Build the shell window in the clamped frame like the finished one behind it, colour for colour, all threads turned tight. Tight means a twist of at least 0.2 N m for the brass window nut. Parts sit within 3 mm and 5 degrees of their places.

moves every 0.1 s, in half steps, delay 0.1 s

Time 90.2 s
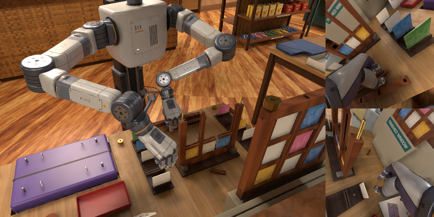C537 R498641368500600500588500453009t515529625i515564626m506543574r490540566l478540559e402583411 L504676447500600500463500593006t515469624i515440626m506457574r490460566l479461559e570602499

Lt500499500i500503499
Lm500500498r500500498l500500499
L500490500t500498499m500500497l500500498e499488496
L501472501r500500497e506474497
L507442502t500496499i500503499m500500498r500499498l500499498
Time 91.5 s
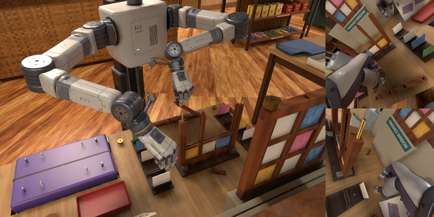C537 R498642368500600500588500453009t515529625i515564626m506543574r490540566l478540559e402583411 L519640453500600500463500593006t515469624i516441625m506456571r490459563l479460557e586577514

L593442536e550460604
L587456533e546474603
Re499504501 L572470528e534488587
L559482524e523496570
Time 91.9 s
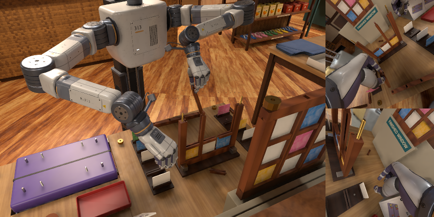C537 R499641368500600500589500453009t515529625i515564626m506543574r490540566l478540559e402583411 L536629460499600500463500593006t515469624i516441625m506456571r490459563l479460557e595571533

L552492519e516500560
L551494518500500497500t501497500m500500499e516498560
L549498519
L541496516
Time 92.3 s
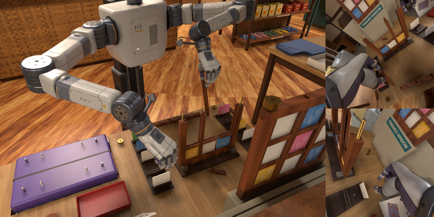C537 R498642368500600500588500453009t515529625i515564626m506543574r490540566l478540559e402584411 L546627464500600500463500593006t515469624i516441625m506456571r490459563l479460557e598571545

L522498509
hold
hold
hold
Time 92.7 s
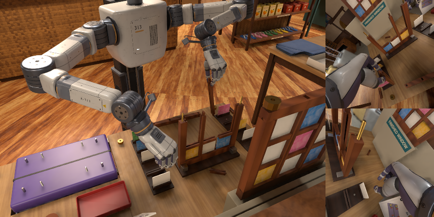C537 R499641368500600500588500453009t515529625i515564626m506543574r490540566l478540559e402584411 L550627465500600500463500593006t515469625i516441625m506456570r490459563l479460557e599571549

L500494500t501494498i501504499
L500486500t501491497i501507498m500500498r500500498l500500498
L500474500t501491497i501508498m500500497r500500497
L500472500m500500497l500499498
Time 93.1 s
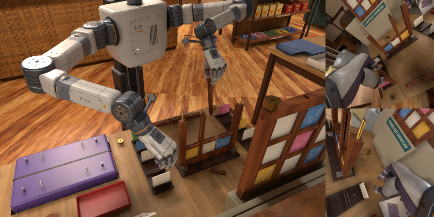C537 R499641368500600500588500453009t515529625i515564626m506543574r490540566l478540559e402584411 L550626465501600500463500593005t515468624i516441625m506456569r490459562l479460556e599570549

L500480500t501492498i501509498m500500497r499500497l501499498
Lm500500497l501499498
L500498500m500500497r500499497l500499498
hold
